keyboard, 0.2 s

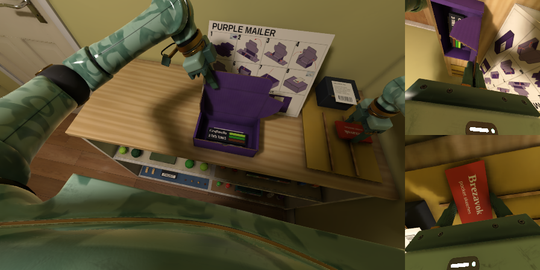R 579 537 312, 10 100 -1, -15 0 -99, 74. L 38 363 380, 49 86 -11, 21 0 98, 3. Base. Camera 570, 0 88 48, 100 0 0

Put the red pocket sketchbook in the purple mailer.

R> a6 r20 s2 x10 L> x3
